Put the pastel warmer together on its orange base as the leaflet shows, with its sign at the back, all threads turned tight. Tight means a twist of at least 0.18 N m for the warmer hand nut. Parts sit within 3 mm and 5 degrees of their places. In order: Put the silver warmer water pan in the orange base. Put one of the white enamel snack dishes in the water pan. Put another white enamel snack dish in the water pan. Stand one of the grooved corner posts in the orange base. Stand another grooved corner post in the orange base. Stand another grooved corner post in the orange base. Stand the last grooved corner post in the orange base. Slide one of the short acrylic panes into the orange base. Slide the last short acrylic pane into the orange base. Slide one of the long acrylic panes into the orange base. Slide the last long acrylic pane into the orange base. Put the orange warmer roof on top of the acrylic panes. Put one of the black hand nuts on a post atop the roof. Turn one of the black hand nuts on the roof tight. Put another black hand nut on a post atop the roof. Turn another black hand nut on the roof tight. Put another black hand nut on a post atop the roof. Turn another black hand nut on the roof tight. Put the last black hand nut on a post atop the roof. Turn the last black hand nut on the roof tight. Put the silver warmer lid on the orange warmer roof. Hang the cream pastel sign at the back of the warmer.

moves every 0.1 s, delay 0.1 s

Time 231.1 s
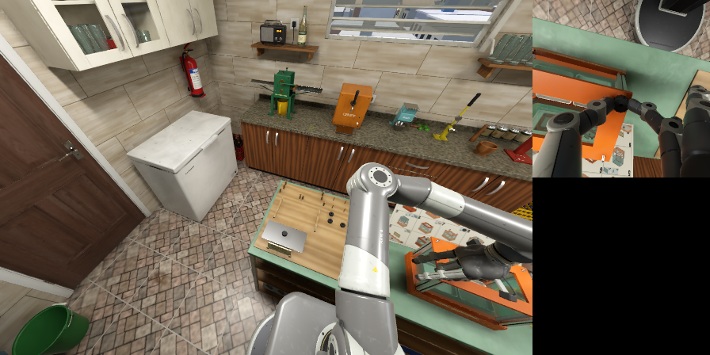C546 R661674295498600500402498521018t500478675i530608670m500519678r470595676e571595331

Rt500508497m500488495
R500500501501497500500t500501500m500499500
R500500500501491500500t500499500m500501500
R500500500500482500500t500497500m500502500
R500500500500466500500t500496500m500503500
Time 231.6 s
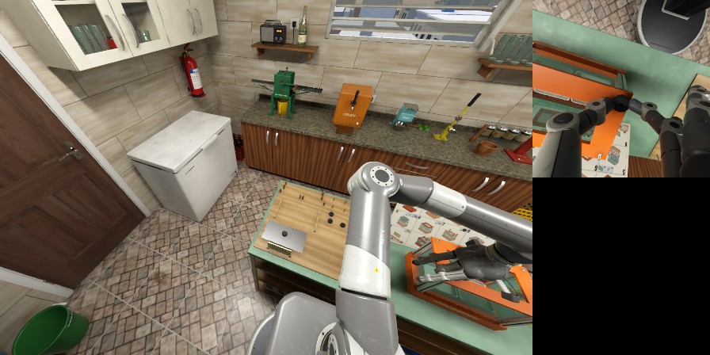C546 R661674295498600500400498507022t500476676i530608670m500521678r470595676e571592330

R500499500500453500500t500494500i500504497m500506500r500507497
R500498498500447500500t500494500i500508494m500506500r500516491
R500498499500446500500t500497500i500506495r500517490
R500499500500446500500i500513490r500516490e501471484
R500500500500447500500r500514490
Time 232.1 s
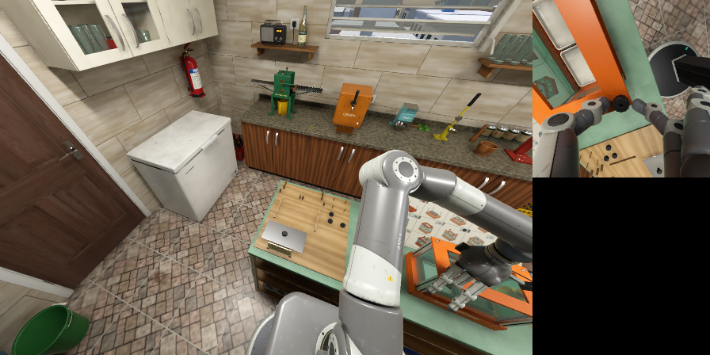C546 R661674295498600499439498421034t500470676i530611668m500528678r470612667e572575322

R500500500500447500500i500510492r500512491
R500499500500447500500i500505496
R500499499500447500500i500504496r500504496
R500500500500446500500i500504496
R500500500500446500500i500503497r500501499e505477477
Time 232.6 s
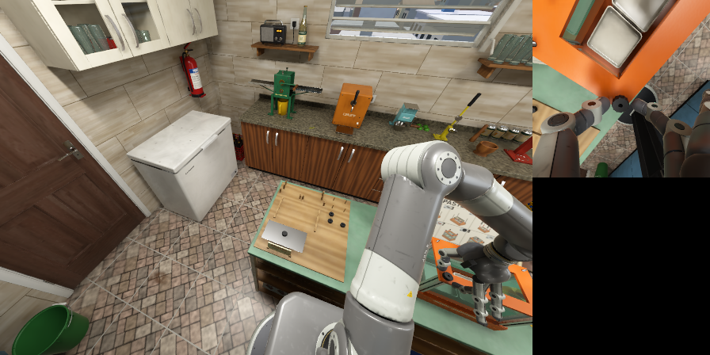C546 R661674295500600498537498407035t500470676i530623659m500528678r470622660e575559310

R500499500501447500500r500505496
R500499500501447500500r500505496
R500499500500447500500
R500500500500447500500
R500500501500447500500e507487477
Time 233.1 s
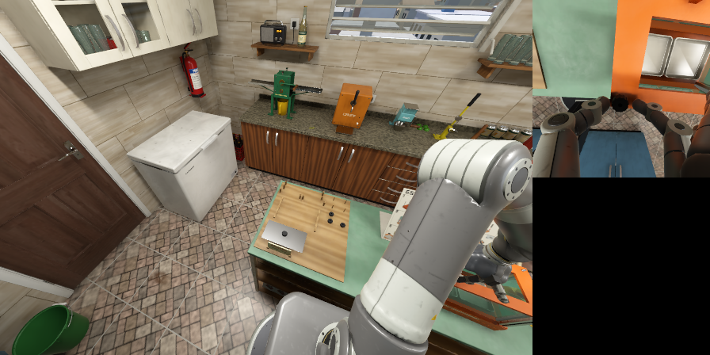C546 R661674295502600499599498484035t500470676i530624657m500528678r470624658e579548295

R500499500500447500500
R500499500500447500500
R500500500500447500500
R500500500500447500500
R499500500501447500500
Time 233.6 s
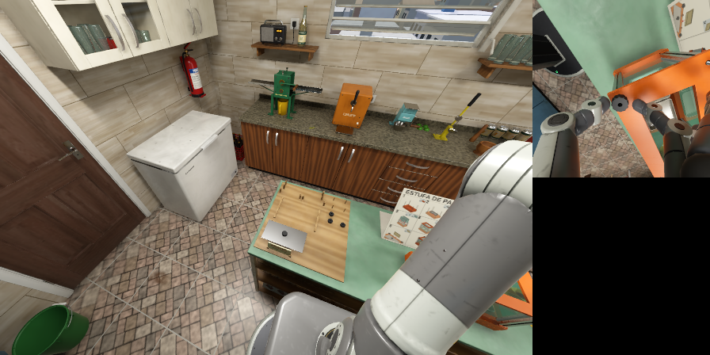C546 R661674296502600501565498576035t500470676i530624657m500528678r470624658e584543283

R499500500501447500500e508495484
R499500499500447500500
R499500500500448500500
R500500500500458500500
R501499500500470500500
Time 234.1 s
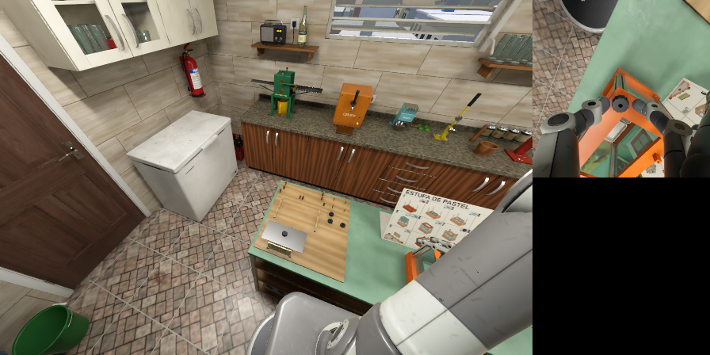C546 R661674295500600502474498597035t500470676i530624657m500528678r470623658e588541274

R500500500500485500500
R500500500500496500500
hold
hold
R500501500t500504500m500496500
Rt500511500m500489500
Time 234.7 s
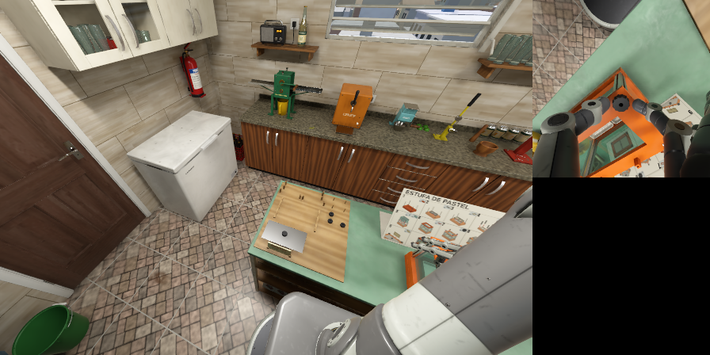C546 R661674295500600502461498592034t500471676i530624657m500528678r470623658e589541273

R500501500500500501500t500504499i500499501m500494499r500500499
Rt500502500i500501500m500498500r500501499
R500501500500504500500t500503499m500496499
R499500500499509500500t500509498i500495504m500487496r500501499
R499500500499517500500t500514495i500492507m500479492r500497503
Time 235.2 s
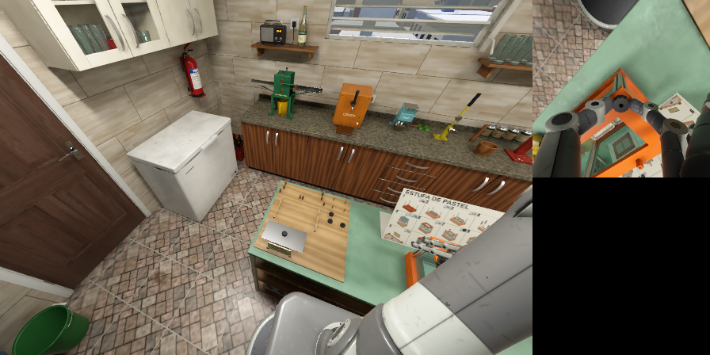C546 R661675295499600502468498595022t500476676i530623658m500521678r470622660e589541274

R500500500500526500500t500516494i500491508m500476490r500492506
R500500500500540500500i500493505r500491507
R500500500500551500500i500494504r500492506
R500500500500556500500i500494504r500492505e490504519
R500500500500557500500i500492505
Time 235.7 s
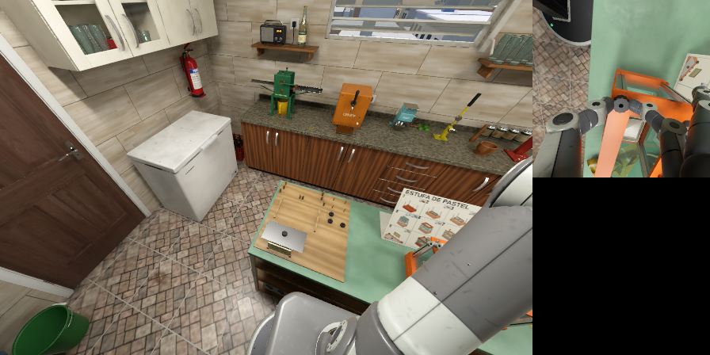C546 R661675295500600502545498589020t500477675i530610668m500520677r470610669e586543281

R500499500500556500500i500492505r500495503
R501500500500556500500m500478491r500493504
R501500500500557500500i500496502r500493504e489510525
R501500500500557500500
R501500500499557500500i500497501r500496502
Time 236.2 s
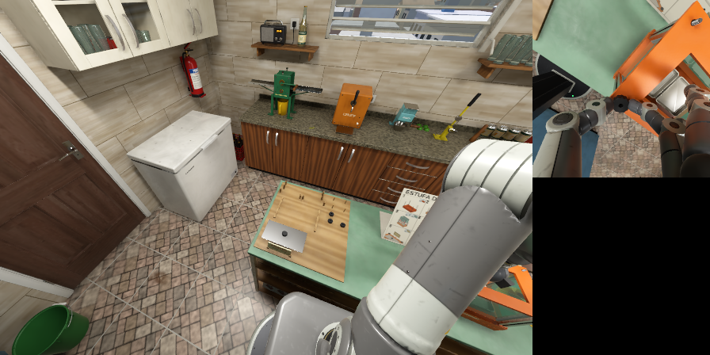C546 R661675295502600501600498501020t500477675i530602673m500520677r470601674e580547293

R501500500499557500500i500497501r500497501
R501500500500556500500i500496502
R501500500500556500500i500496502r500497501e491521529
R501500499500557500500i500496502r500497501
R501500499499557500500
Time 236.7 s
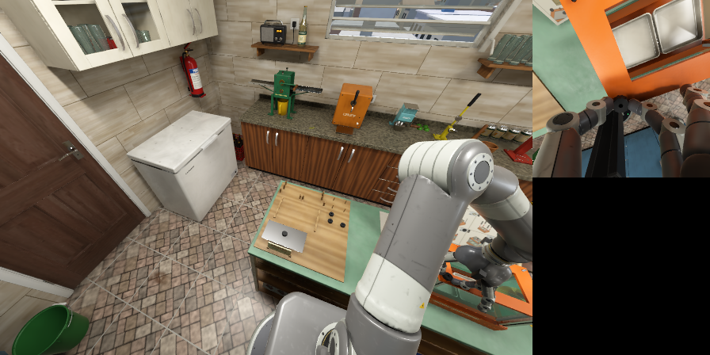C546 R661675295501600499547498412020t500477675i530597676m500520677r470596676e575558308

R501500499500557500500
R501500499500557500500
R500500499500556500500
R500500500499556500500e496535524
R500500500500557500500
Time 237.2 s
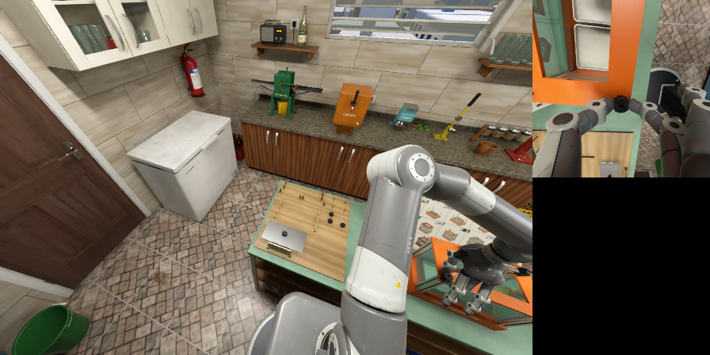C546 R661675295499600498444498417020t500477675i530595676m500520677r470595676e571574322

R500500500500557500500
R500500499500557500500
R500500500500555501500
R500500500500545501500
R500500499500532500500
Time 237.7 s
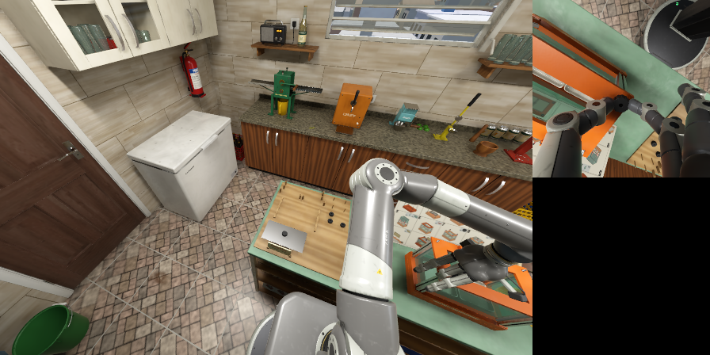C546 R661675295498600500400498505020t500477675i530595676m500520678r470595676e571591330

R500500500500516500500
R500500500500505500500
hold
hold
R500500500500499500500t500507498m500488496
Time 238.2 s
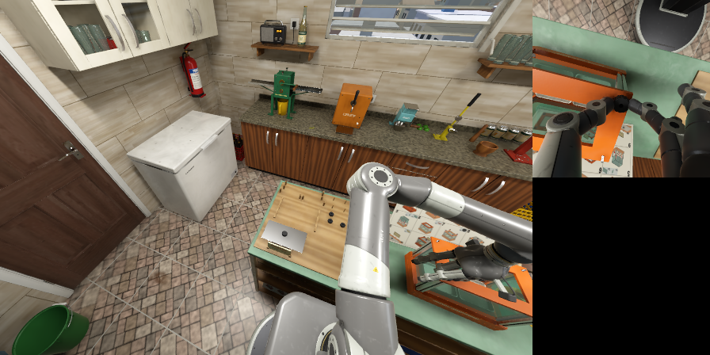C546 R661675295498600500402498520019t500477675i530595676m500520678r470595676e571594331

R500500500500497500500t500501500m500500501
R500499500500491500500t500498500m500501500
R500499500500482500500t500497500m500503500
R500499499501466500500t500496499m500503499
R500498499501452500500t500495500i500508496m500506500r500508496
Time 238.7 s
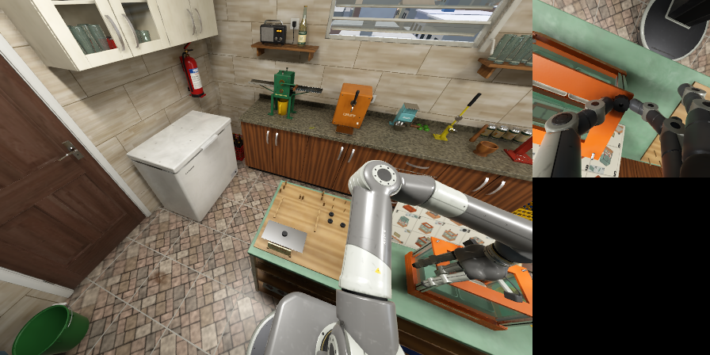C546 R661675295498600500401498489025t500474675i530595676m500523678r470595676e571588329

R500498499500446500500i500517491m500505500r500517491e500469486
R500499499500445500500i500521487r500517491
R499499500500445500500i500519486r500516490
R500499500500445500500t500499500i500513489r500514489
R500499499500445500500i500509493r500511491
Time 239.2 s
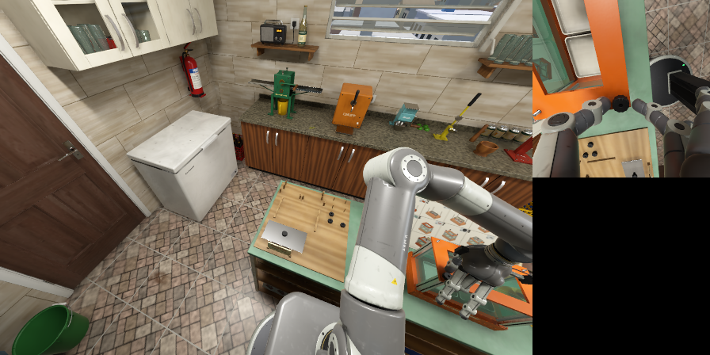C546 R661674295498600498460498408034t500471675i530619661m500528678r470616664e573570319

R500499500500445499500i500505496r500508493
R500500500500446499500t500499500e504475479
R500500500500446500500
R501499500500445500500i500502498
R500499500500445500500i500503497
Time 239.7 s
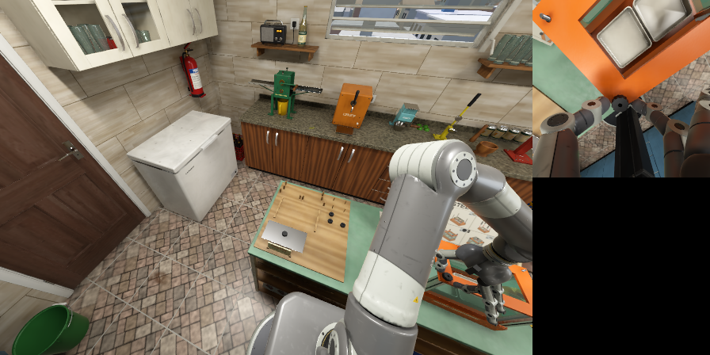C546 R661674295501600498560498420035t500470676i530620661m500528678r470624657e576556306

R500499500500445500500i500503497
R500500501500446500500i500503497
R500500501500446500500i500503497e508486476
R500500500500445500500i500503497
R499499500500446500500i500503497
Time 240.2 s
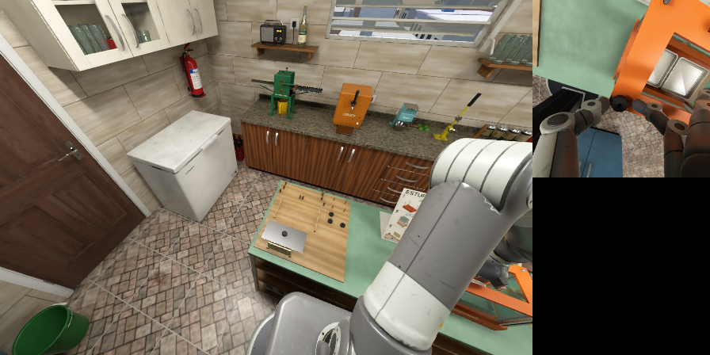C546 R662674295502600500599498514035t500470676i530618663m500528678r470624657e581546291

R499499500500446500500i500503497
R500500500500445500500i500504497
R500500500500445500500e509495482
R500500500500446500500
R499500500500446500500i500505496
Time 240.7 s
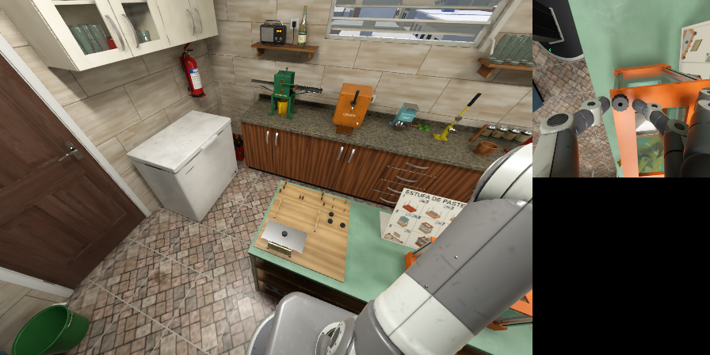C546 R661674295501600502537498593035t500470676i530620662m500528678r470624657e585542280

R499499499500445500500i500505496
R500500499500447500500i500504496
R500500500500457500500
R500500500500470501500i500503497
R500500500500484501500i500503497
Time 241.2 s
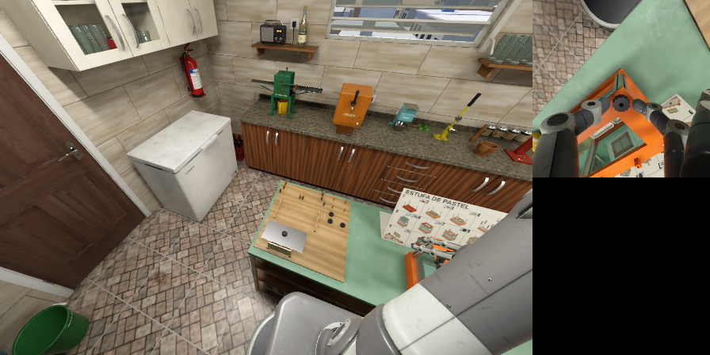C546 R661674295499600502453498588035t500470676i530621660m500528678r470624657e589541272

R500500500
hold
hold
R500501500t500508500m500492500
Rt500502500m500497499
R500501500t500510497i500502499m500484495r500496504
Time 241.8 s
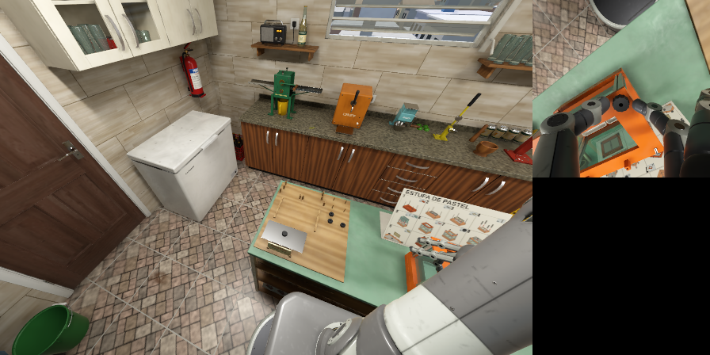C546 R661674295499600502449498586029t500472676i530620661m500525678r470624657e590541272

R499501500500501499500t500504500i500504496m500495500r500501500
R499501500500504499500m500502501
R500500500500508500500t500505499i500501499m500492498r500499500
R500500500500516501500t500515494i500494505m500476489r500496504
R500500501500526500500t500523490i500492506m500463481r500493506
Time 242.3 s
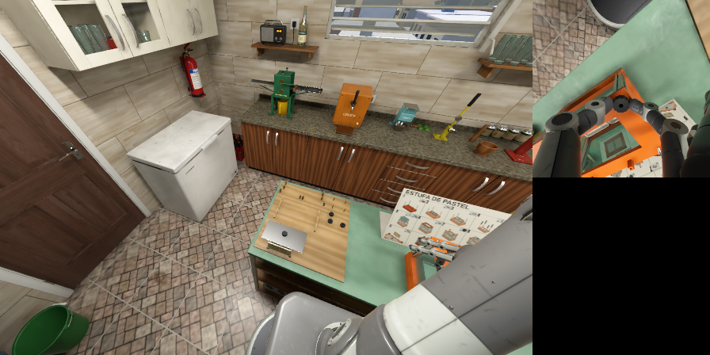C546 R661675295499600502457498590022t500476675i530623658m500521677r470621660e589541273

R500500501500539500500t500523490i500492506r500493506e493502515
R501500500500550500500t500524490i500492506m500464482r500492506
R501500500500555500500i500492505r500492505
R501499500500556500500i500492505r500494504
R501500500500556500500i500492505r500493504
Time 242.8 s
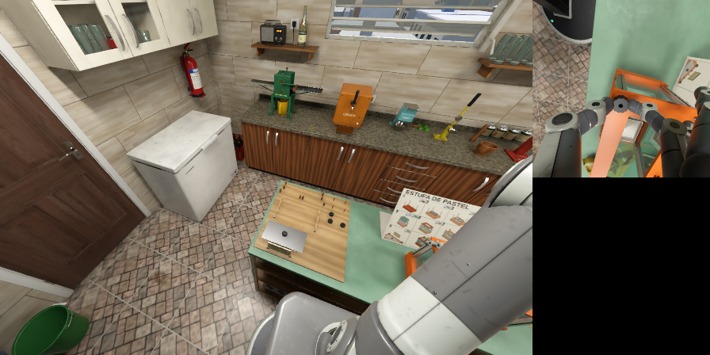C546 R661675295501600502541498591019t500477675i530610667m500519676r470610668e585543281

R501500500500555500500i500492505r500492505
R501500500500555500500i500492504e490509524
R501500500499555500500i500491504r500494503
R501500500499556500500i500492504
R501500499500556500500
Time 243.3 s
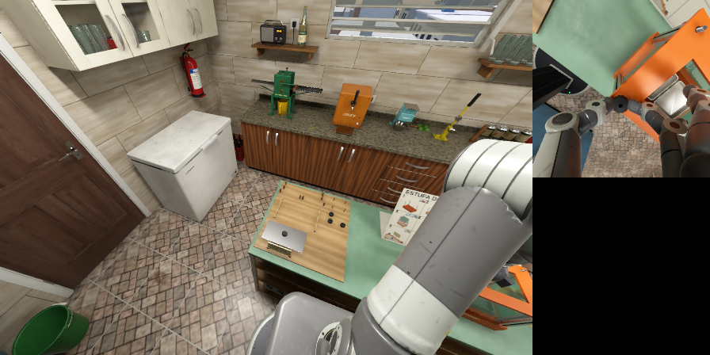C546 R661675295502600500600498508019t500477675i530598674m500519676r470601674e580548294

R501500499500556500500r500496501
R501500499500555500500
R500500499500555500500r500496502e490521528
R500500499500556500500
R500500500499556500500
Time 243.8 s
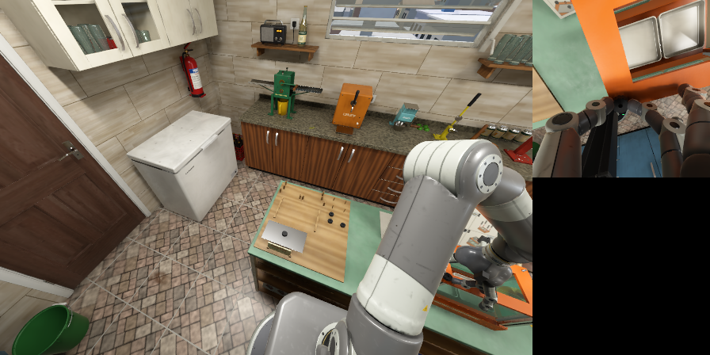C546 R661675295501600499555499417019t500477675i530595676m500519676r470596676e575558308

R500500500499555500500
R500500500500555500500
R500500500500556500500
R499500500500556500500
R499500500500554500500
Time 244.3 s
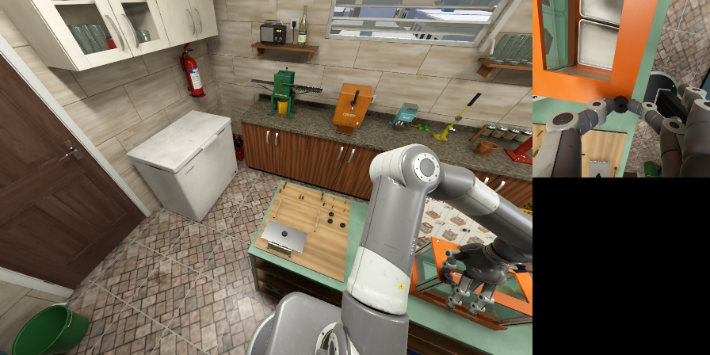C546 R661675295499600499453498412017t500478675i530595676m500519676r470595676e572573321

R500500500500551500500e498531518
R500500500500546500500
R500500500500540500500
R500500500501535500500
R500500500501529500500
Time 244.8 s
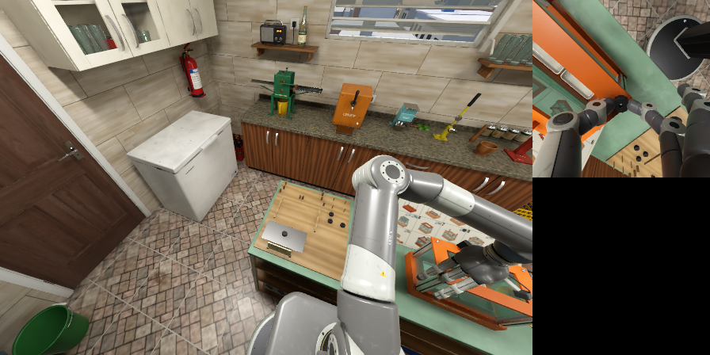C546 R661675295499600500402499479018t500478675i530595676m500519676r470595676e571588329

R500500500500525500500
R500500500500520501500
R500500500500515500500
R500501500500509500500
hold
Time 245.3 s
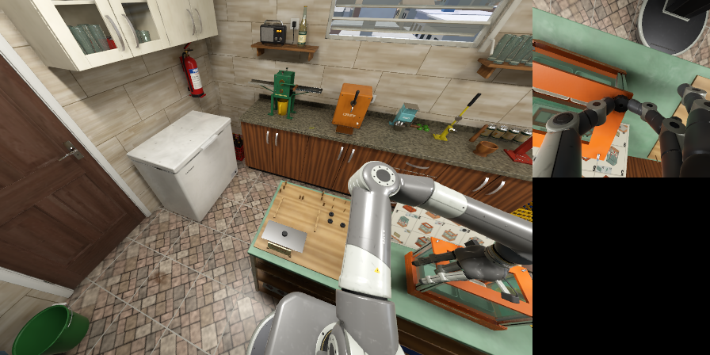C546 R661675295499600501401498517018t500478675i530595676m500519677r470595676e571593331

hold
Rt500518493m500472488
R500500500500501500500t500506498m500490497
R500500500500498500500t500499500m500501500
R500500500500494500500t500498500m500502500
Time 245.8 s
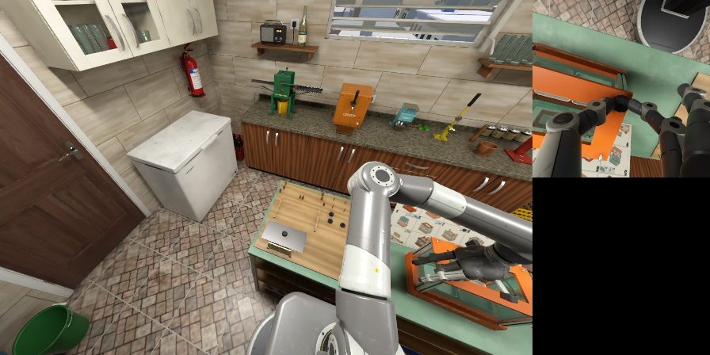C546 R661675295498600501401498515020t500477675i530595676m500520677r470595676e571592330

R500500500500489500500t500497500m500503500
R500499499500487500500t500496500m500503500
R500499499500489500500t500496500
R501499500500492500500i500509496m500503500r500508496
R501499500500496500500t500498500i500517491m500503500r500517491
